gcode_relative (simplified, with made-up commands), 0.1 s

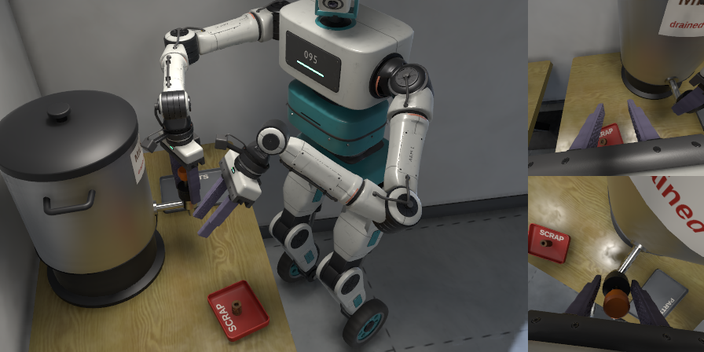R 525 -27 951, 0 0 -100, 1 -100 0, 61. L 582 140 1011, 59 -24 -77, -37 -93 0, 48. Base. Camera 954 859 1837, -46 -60 -66, -79 61 -1

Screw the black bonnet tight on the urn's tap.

T1 G91 G1 X-0.4 Y-0.1 Z0.0 A0.1 B0.0 C11.4 S60.6
